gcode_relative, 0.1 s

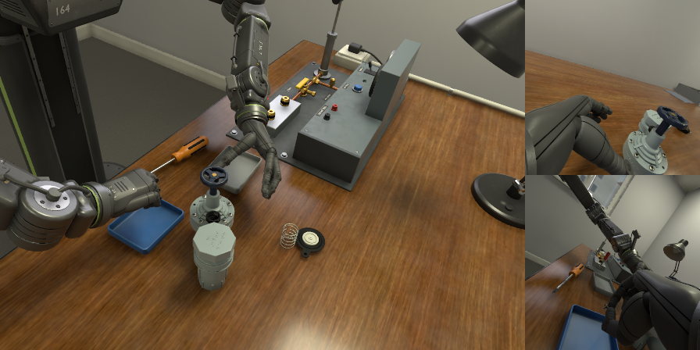R 488 -243 66, -5 49 -87, 28 85 45, 0, tips 15 32 90, 17 43 91, 5 37 55, -8 35 48, -18 35 44. L 615 -137 107, -2 -88 -47, -100 2 0, 81, tips 13 10 103, 18 -89 104, 3 -90 105, -11 -90 102, -24 -88 86. Camera 840 -581 566, -29 69 -67, 87 49 12

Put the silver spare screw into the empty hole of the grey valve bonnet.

T1 G91 G1 X0.2 Y0.3 Z1.6 A2.7 B1.1 C-3.3 S0.1
